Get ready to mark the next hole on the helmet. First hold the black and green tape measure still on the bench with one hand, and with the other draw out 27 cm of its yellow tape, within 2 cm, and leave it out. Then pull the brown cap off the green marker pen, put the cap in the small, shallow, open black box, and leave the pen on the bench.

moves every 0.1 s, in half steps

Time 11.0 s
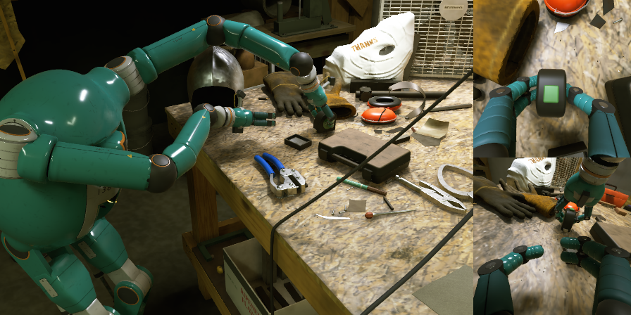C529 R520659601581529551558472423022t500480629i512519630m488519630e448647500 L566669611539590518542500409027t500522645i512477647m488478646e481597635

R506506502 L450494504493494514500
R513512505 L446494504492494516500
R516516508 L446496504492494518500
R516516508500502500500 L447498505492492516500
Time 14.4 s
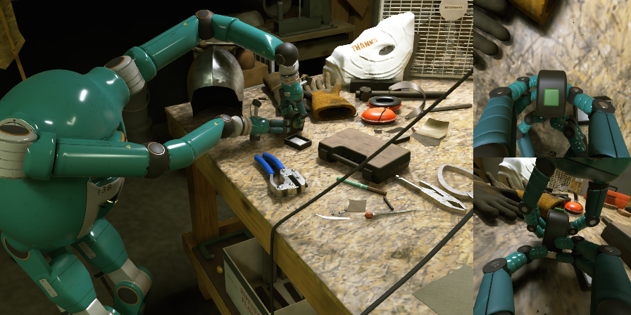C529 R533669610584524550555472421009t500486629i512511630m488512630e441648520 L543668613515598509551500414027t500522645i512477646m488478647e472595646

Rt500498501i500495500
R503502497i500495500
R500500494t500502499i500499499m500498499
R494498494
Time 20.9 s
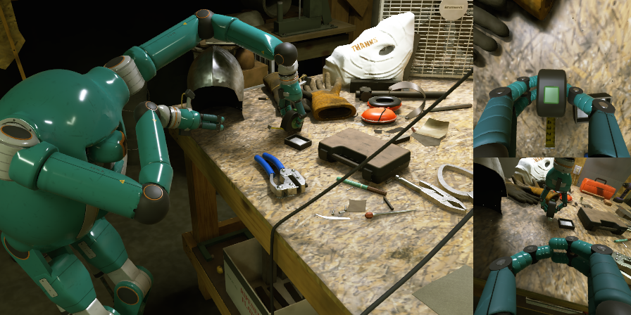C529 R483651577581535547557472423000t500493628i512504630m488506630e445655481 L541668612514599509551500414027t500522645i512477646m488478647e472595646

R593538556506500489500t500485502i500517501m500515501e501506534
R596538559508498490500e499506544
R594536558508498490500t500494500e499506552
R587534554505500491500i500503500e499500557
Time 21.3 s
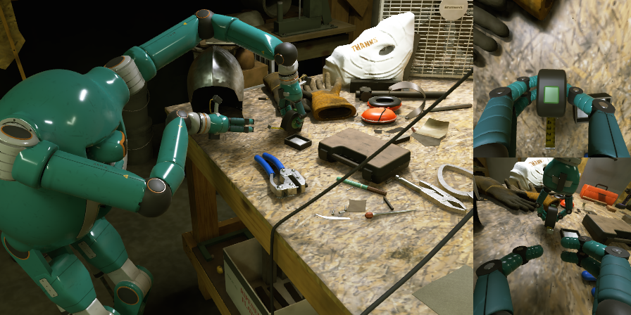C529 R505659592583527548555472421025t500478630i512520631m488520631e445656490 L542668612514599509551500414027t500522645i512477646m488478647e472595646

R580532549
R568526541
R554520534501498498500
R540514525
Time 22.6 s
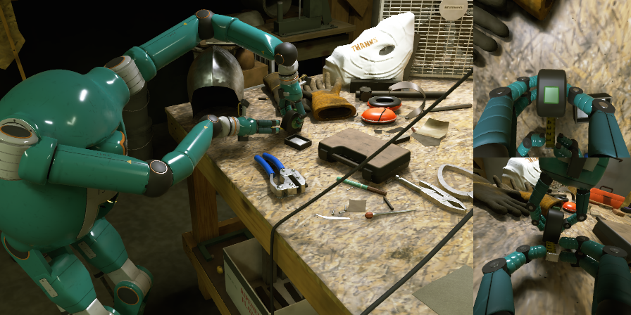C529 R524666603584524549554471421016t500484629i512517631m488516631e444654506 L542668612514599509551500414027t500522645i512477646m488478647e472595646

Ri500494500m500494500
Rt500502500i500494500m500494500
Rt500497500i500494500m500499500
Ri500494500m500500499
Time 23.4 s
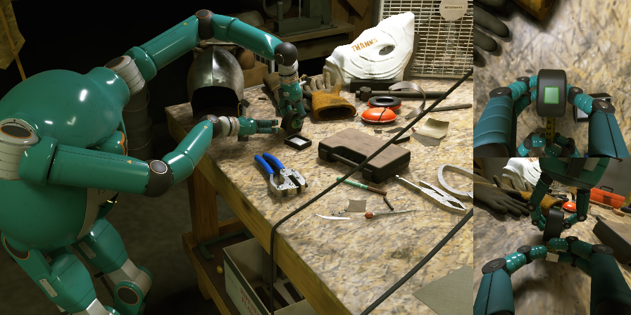C529 R524666604584524549555471421005t500485629i512503628m488512631e444654506 L541668612514599509551500414027t500522645i512477646m488478647e472595646

Rt500518488i500491494m500482489
Rt500518487m500480488
Rt500518487i500496499m500478488
Rt500519487i500495499
R501500498m500477487
hold
R501500498t500520486i500494497m500476486
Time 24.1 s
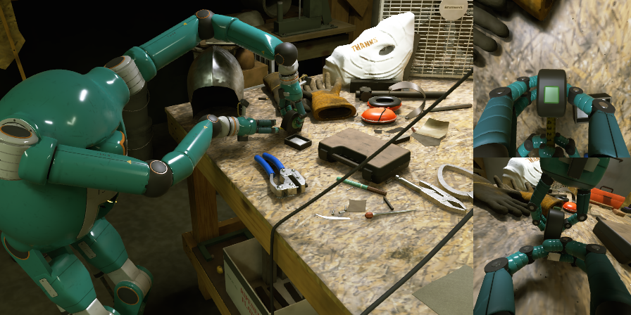C529 R523666604584524549555471421000t500487630i512496625m488513632e444654506 L542668612514599509551500414027t500522645i512477646m488478646e472595646

R499500497
R495498496
R491496495e501498490
R488496492t500521484i500494496m500475484e503500486
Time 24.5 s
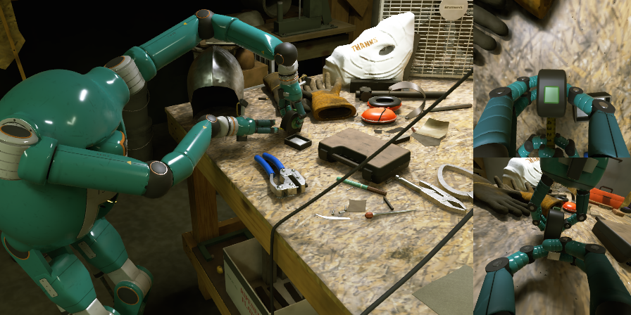C529 R522665603584524549555471421000t500487631i512496626m488513633e444654505 L541668611514599509551500414027t500522645i512477646m488478646e472595646

R482494490e502504482
R479494488e500506481
R481492489e500504481
R484494490e501504485
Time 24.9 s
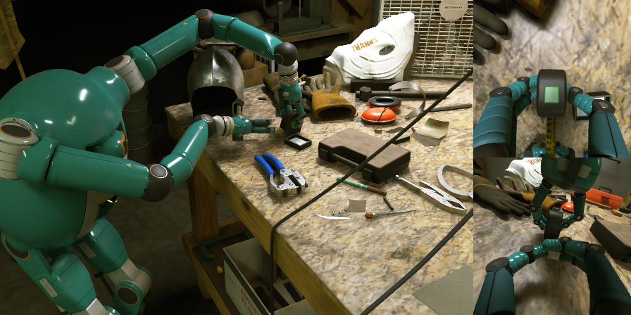C529 R519664601584524549555471421000t500487632i512495626m488513634e444654502 L541668611514599509551500414027t500522645i512477646m488478646e472595646

Re501504492
hold
hold
R489496496
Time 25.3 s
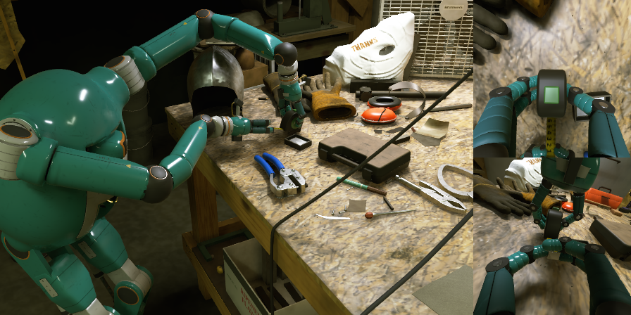C529 R519664600584524549555471421000t500487632i512495626m488513634e444655501 L541668611514599509551500414027t500522645i512477646m488478646e472595646

R482494492
R472490484
R461486478
R447480469e501510456
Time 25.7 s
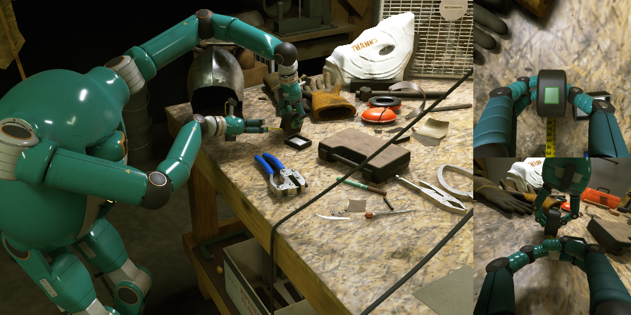C529 R514662597584524549555471421000t500487632i512495626m488513634e444656497 L541668611514599509551500414027t500522645i512477646m488478646e472595646

R435476463e501508449
R425472455e497510448
R419470453e494510449
R415470452i500493495m500474483e493510453
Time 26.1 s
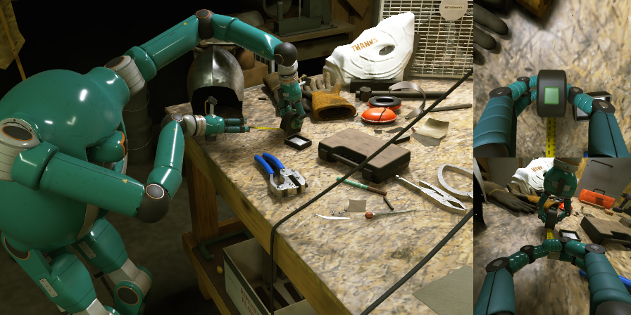C529 R498656587584524549555471421000t500488632i512495626m488513634e444658486 L541668611514599509551500414027t500522645i512477646m488478646e472595646

R415470452e494508458
R424472457e493506466
R433474462e494504475
R447480471e496502482
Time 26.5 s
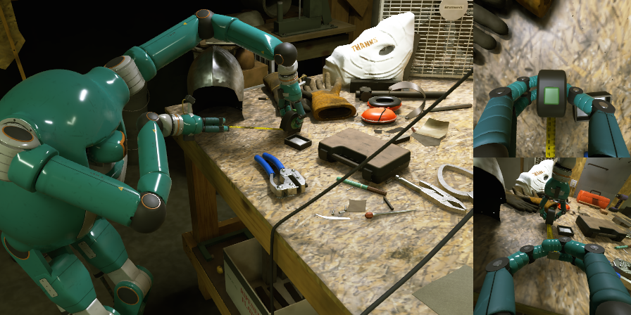C529 R484651578584524549555471421000t500487632i512495626m488512634e443660478 L541668611514599509551500414027t500522645i512477646m488478646e472595646

R459486477e498502489
R473490486e498500493
R484494492
R491496497
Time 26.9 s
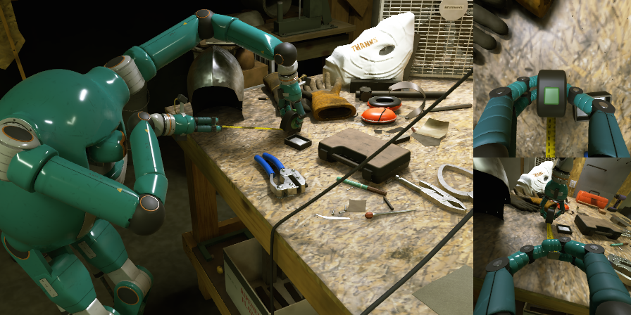C529 R480650575584524549554471421000t500487632i512495626m488512634e442660477 L541668611514599509551500414027t500522645i512477646m488478646e472595646

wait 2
R494498500t500517488i500495496m500479487
R496498501t500506497i500498499m500492497
R497500501t500499500i500501500m500501500
Rt500498499i500502500m500502500
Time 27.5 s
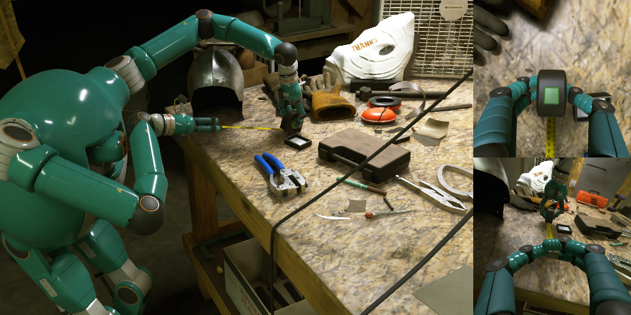C529 R480650575584524549554471421002t500486633i512496627m488513635e442660476 L541668612514599509551500414027t500522645i512477646m488478646e472595646

R499500504t500497499i500503499m500503499
Rt500496499i500504500m500504499
Rt500491499i500519503m500509498
Rt500490499i500520503m500510497
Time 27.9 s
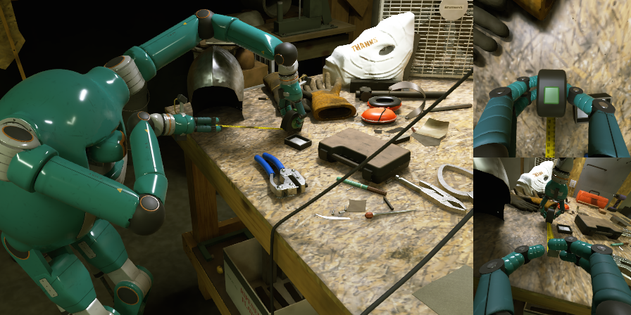C529 R480650576584524549554471421017t500479631i512507628m488520633e442660477 L542668612514599509551500414027t500522645i512477646m488478646e472595646

Rt500494499i500520503m500506497
Ri500512502
Rt500500499
Ri500503501 Lt500470486m500527487
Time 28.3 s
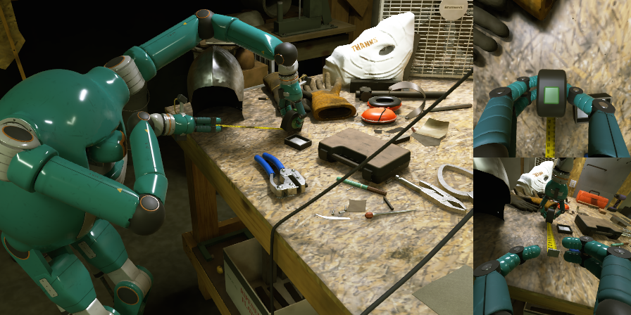C529 R480650576584524549554471421031t500475630i512522630m488524630e442660477 L542668612514599509551500414027t500522645i512477646m488478646e472595646

R499492497
R498482495t500501500
R496468492i500501500 L503498499499502502500
R495458490m500499500e513474500 L506496496499504502500
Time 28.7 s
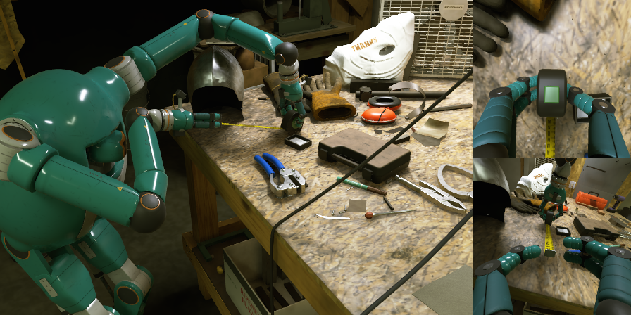C529 R479645575584524549554471421031t500476630i512523631m488524630e443659477 L542668612514599509551500414027t500522645i512477646m488478646e472595646

R514466484499504502500e513472494 L517494493499508502500
R545486473498510506500e506480487 L531494496500512500500
R577498461499514510500e504484482 L543498498501516498500
R595504452497518514500e505482479 L553498495501520496500
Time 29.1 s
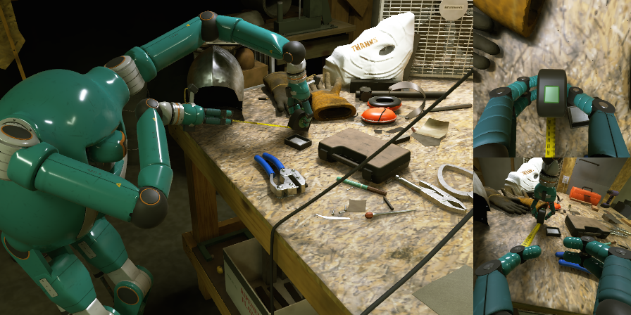C529 R491642568586529542550473417030t500476630i512523631m488523630e445654475 L549667611515599507542500409027t500522645i512477646m488478646e475596642

R602504449497518514500e506478483 L559498495501522496500
R602504449497518514500e506474489 L559498495503524492500
R605508448497520514500e508476494 L554500496503522491500
R603510447497520514500e509476503 L546502497504520489500
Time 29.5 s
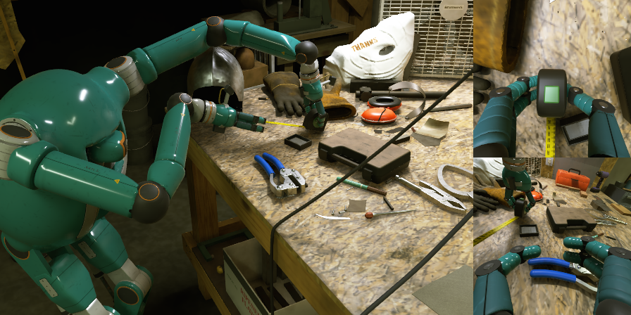C529 R514644557587539529540476412030t500476630i512523631m488523630e447648472 L561667610521598506526501404027t500522645i512477646m488478646e480598635

R603516447497520514500e510476508 L535502497503516484500
R602518451497520514500e511474517 L522502497502510482500
R602524451497518514500e511476523 L509504499504506482500
R600530450497518514500e513474530 L500504500504502482500
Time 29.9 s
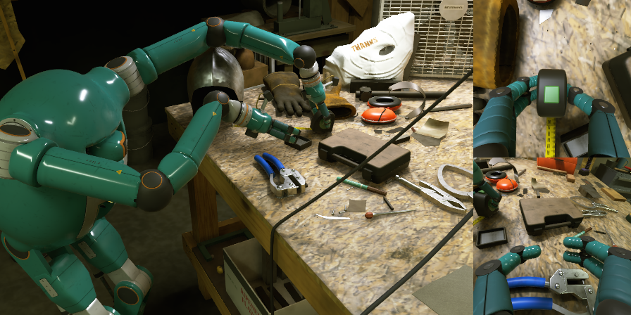C529 R534647548586548517531477408030t500476630i512523631m488523630e449643476 L566668610532594507520501402027t500522645i512477646m488478646e480599636

R597534451498518512500e512474538 L496504501502500482500
R596534455498518512500e513470553 L494506500501500485500
R588530459498516512500e512464563 L496504499501500490500
R576528463497514509500e510460569 L496504499503500492500
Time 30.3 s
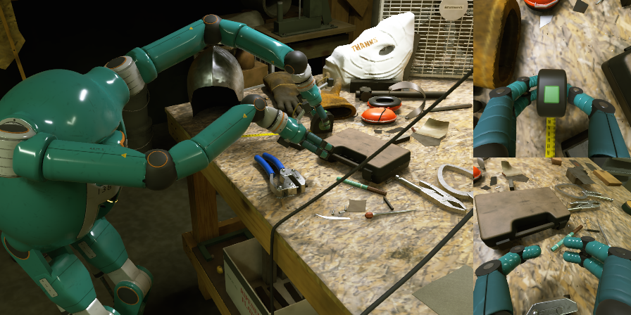C529 R557655537582557504520478404030t500476630i512523631m488523630e451636486 L565669609543590509520500402027t500522645i512477646m488478646e478598640

R561524470497512508500
R548518478498510506500 L498500499
R532512488499506504500
R515506494
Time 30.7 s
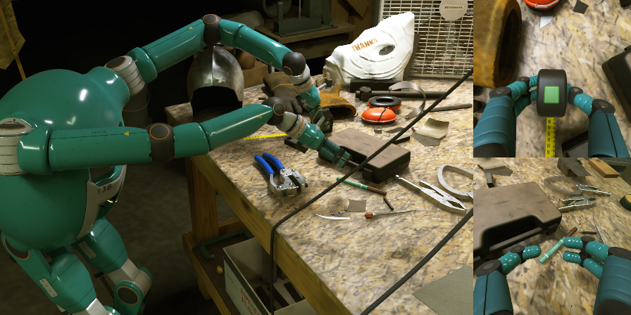C529 R566659533580560498515478404030t500476630i512523631m488523630e451627502 L565669609544589509520500402027t500522645i512477646m488478646e477598641

L500500500
hold
hold
R499500502
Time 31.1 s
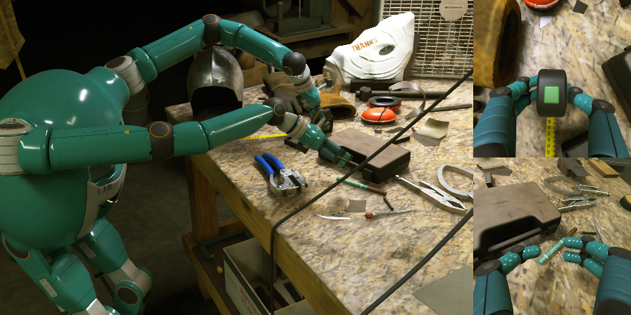C529 R566659532580560498515478404030t500476630i512523631m488523630e451627503 L565669609544589509520501402027t500522645i512477646m488478646e477598641

Lt500475490i500521493m500522491
L499502502t500490497i500508498m500509497
Lt500501500i500499500m500499500
L499504502t500502500i500498500m500498500
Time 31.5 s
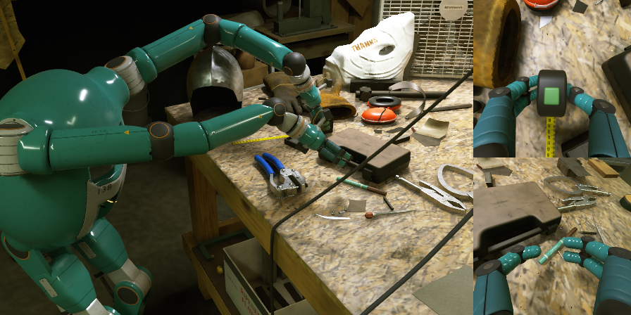C529 R566659532580560498515478404030t500476630i512523631m488523630e451627503 L565669609544589509520500402031t500524645i512476647m488476646e477598641

Lt500503500i500497500m500497500
Lt500503500i500496500m500497500
L499500502t500507500i500494500m500494500
L497488503
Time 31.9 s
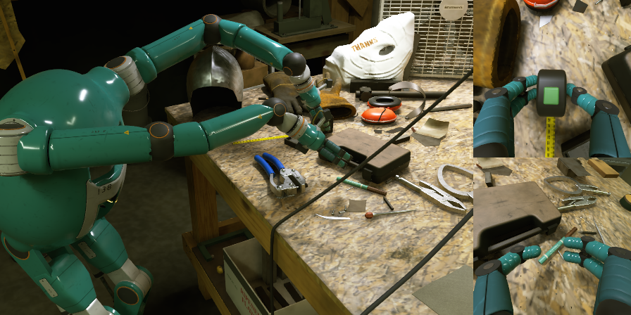C529 R566659532580560498515478404030t500476630i512523631m488523630e451627503 L565670609544589509520501402039t500528645i512472647m488473646e477598640

L497472503
L496448501i500499500
L493430495
L493418489
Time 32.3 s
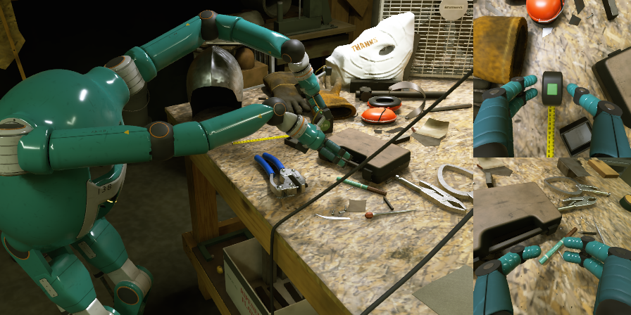C529 R566659533580560498515477404030t500476630i512523631m488523630e451627503 L564660609544589509520500402046t500532645i512469647m488469647e475595642

L496416482
L492428455497498508500
L487446428496496518500e520472443
L485456414496494524500
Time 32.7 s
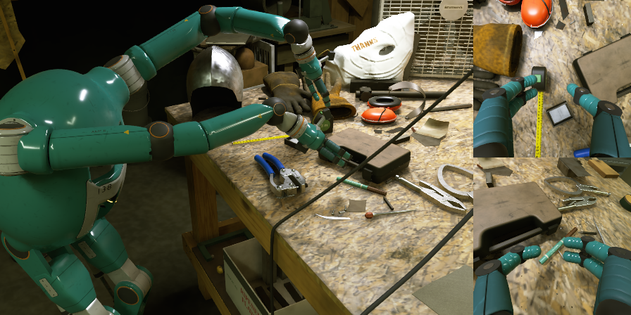C529 R566659533580560498515477404030t500476630i512523631m488523630e451627503 L561644598536593508521500402046t500532645i512469647m488469647e477590636

L484454412496494524500
L485458421495496521500
L486464430496496518500
L489470439497496516500
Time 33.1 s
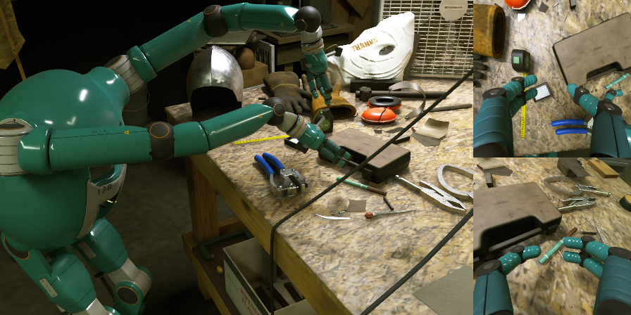C529 R566659533580560498515477404030t500476630i512523631m488523630e451627503 L558635581522597506525500403046t500532645i512469647m488469647e483587620

L490476450495496513500
L493486470497498508500
hold
hold
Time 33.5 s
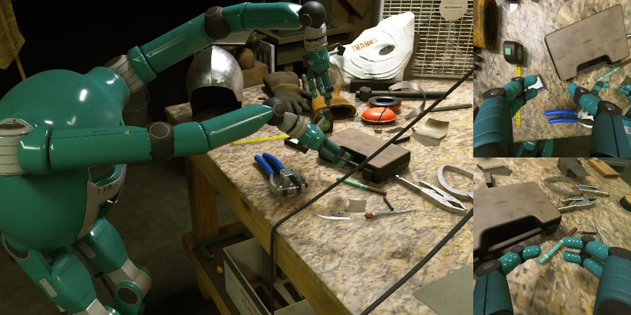C529 R566659533580560498515477404030t500476630i512523631m488523630e451627503 L557633576517598504526500403046t500532645i512469647m488469647e484586612

hold
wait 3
L501502503
hold
L502500501
